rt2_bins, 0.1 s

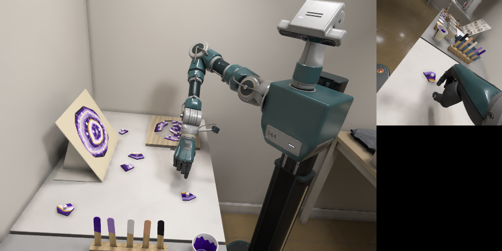R 284 -230 870, 0 0 -100, 69 72 0, 9, tips 15 29 124, 15 63 125, 6 43 74, -10 40 65, -21 39 59. Base. Camera 805 391 1512, -55 -69 -47, -81 58 10

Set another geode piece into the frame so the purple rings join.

0 134 139 124 128 128 130 227 128 128 128 128 128 128 128 128 128 128 128 128 128 128 128 128 128 128
